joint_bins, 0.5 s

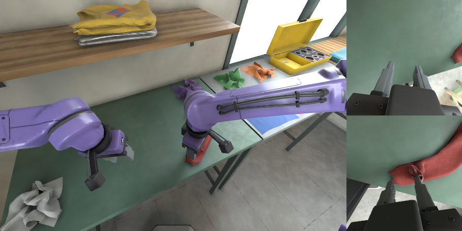R joints 137 26 54 121 -39 -75 39, 388 -73 59, 5 -4 -100, 84 -54 6, 41. L joints 146 62 57 144 86 85 -127, 337 149 112, 20 -14 -97, 4 -99 15, 41. Torso joints 605. Base. Head 0 48. Camera 129 0 519, 67 0 -74, 0 -100 0

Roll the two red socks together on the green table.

118 122 125 134 111 143 136 110 128 128 128 128 128 128 128 110 128 128 128 128 128 128
